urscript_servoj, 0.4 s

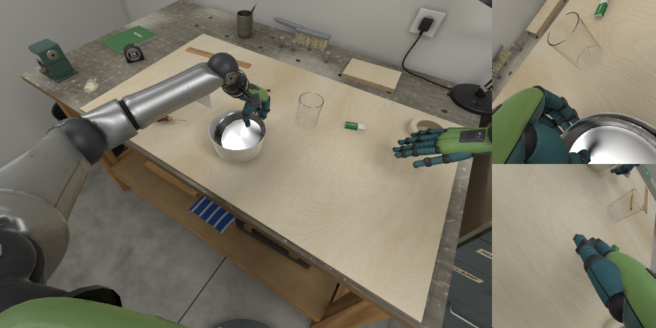R joints 66 36 -59 60 90 -75 -74, 664 -252 934, 15 -13 -98, 7 99 -12, 28, tips 55 104 74, 27 143 97, 5 151 105, -17 145 98, -40 122 85. L joints 55 42 -54 83 59 -62 3, 648 245 918, -2 7 -100, -88 47 5, 28, tips 15 -24 125, 21 -67 125, 4 -67 125, -12 -68 122, -27 -70 109. Camera 117 31 1444, 55 25 -79, 41 -91 0
servoj([1.1452, 0.6222, -1.0290, 1.0447, 1.5759, -1.3098, -1.2927]) # right
rq_move(181) # right
set_thumb([0.055, 0.104, 0.074]) # right
set_index([0.027, 0.143, 0.097]) # right
set_middle([0.005, 0.151, 0.105]) # right
set_ring([-0.017, 0.145, 0.098]) # right
set_little([-0.040, 0.122, 0.085]) # right
servoj([0.9530, 0.7375, -0.9511, 1.4446, 1.0294, -1.0815, 0.0455]) # left
rq_move(180) # left
set_thumb([0.015, -0.024, 0.125]) # left
set_index([0.021, -0.067, 0.125]) # left
set_middle([0.004, -0.067, 0.125]) # left
set_ring([-0.012, -0.068, 0.122]) # left
set_little([-0.027, -0.070, 0.109]) # left

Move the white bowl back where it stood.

servoj([1.1467, 0.6176, -1.0297, 1.0362, 1.5757, -1.3104, -1.2962]) # right
set_middle([0.004, 0.154, 0.101]) # right
set_little([-0.040, 0.123, 0.085]) # right
servoj([0.9352, 0.7313, -0.9562, 1.4269, 1.0221, -1.0553, 0.0364]) # left
rq_move(220) # left
set_thumb([0.015, -0.032, 0.123]) # left
set_index([0.021, -0.066, 0.125]) # left
set_ring([-0.012, -0.067, 0.122]) # left
